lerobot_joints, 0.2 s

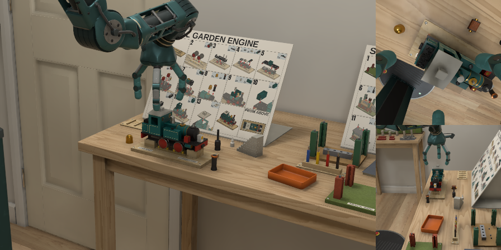R joints -1 24 75 40 -103 89, 502 78 948, 0 -1 -100, 19 -98 1, 108, tips 0 -66 153, 51 30 153, -53 31 153. Torso joints 837. Base. Camera -600 -1058 1433, 69 64 -33, 69 -73 2
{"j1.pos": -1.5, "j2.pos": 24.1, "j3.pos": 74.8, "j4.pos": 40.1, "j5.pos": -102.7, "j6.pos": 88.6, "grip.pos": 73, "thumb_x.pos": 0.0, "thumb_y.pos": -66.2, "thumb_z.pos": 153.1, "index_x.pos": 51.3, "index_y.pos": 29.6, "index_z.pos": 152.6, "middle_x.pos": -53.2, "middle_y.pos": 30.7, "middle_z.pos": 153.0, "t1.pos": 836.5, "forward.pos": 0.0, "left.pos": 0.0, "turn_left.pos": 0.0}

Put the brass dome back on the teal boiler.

{"j1.pos": -6.8, "j2.pos": 23.0, "j3.pos": 75.5, "j4.pos": 39.9, "j5.pos": -97.8, "j6.pos": 94.0, "grip.pos": 61, "thumb_x.pos": 0.0, "thumb_y.pos": -58.2, "thumb_z.pos": 153.1, "index_x.pos": 41.3, "index_y.pos": 23.6, "index_z.pos": 152.6, "middle_x.pos": -44.2, "middle_y.pos": 25.7, "middle_z.pos": 153.0, "t1.pos": 836.5, "forward.pos": 0.2, "left.pos": 0.0, "turn_left.pos": 0.0}
